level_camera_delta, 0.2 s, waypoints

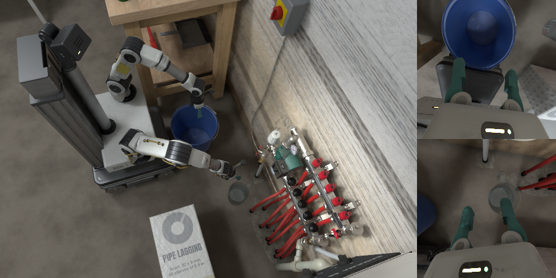R 192 1420 470, 41 90 16, 62 -15 -77, 48. L -13 1245 763, 0 100 0, 31 0 -95, 72. Camera 1705, 3 90 43, 100 -4 0

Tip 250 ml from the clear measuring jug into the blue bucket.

R493538480478471505500 L500500500
